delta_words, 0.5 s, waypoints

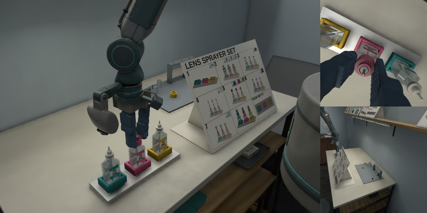R -76 420 577, 0 100 0, -58 0 -81, 27. Base. Camera 532, 0 48 88, 100 1 0

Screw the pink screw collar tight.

R left 5 down 1 away 13 cw 66 close 9 B501500500
